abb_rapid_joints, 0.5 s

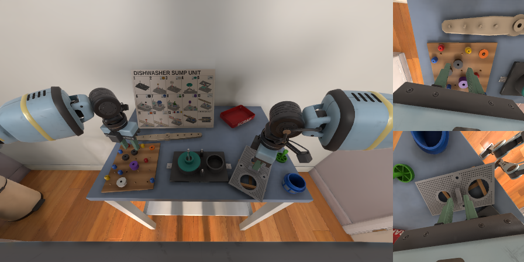R joints 127 49 -114 120 -88 74 12, 423 -220 67, 0 0 -100, -84 54 0, 25. L joints 112 50 -95 102 88 -84 42, 505 267 61, 0 -1 -100, -17 -99 0, 39. Torso joints 436. Base. Head 0 46. Camera 178 0 488, 69 0 -72, 0 -100 0
T_ROB_R: MoveAbsJ [127.5,48.9,-113.8,120.1,-88.4,74.3,11.7], vmax, fine, tool0;
T_ROB_R: g_MoveTo 24.9;
T_ROB_L: MoveAbsJ [111.8,50.2,-95.2,101.6,87.8,-83.6,42.0], vmax, fine, tool0;
T_ROB_L: g_MoveTo 38.6;
Set_torso [436.2];
Set_base [0.0,0.0,0.0];
Set_head [0.0,46.0];

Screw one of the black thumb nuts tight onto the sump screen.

T_ROB_R: MoveAbsJ [123.9,48.0,-115.1,119.2,-92.2,71.8,12.5], vmax, fine, tool0;
Set_base [0.0,-0.1,0.0];
Set_head [0.0,45.9];
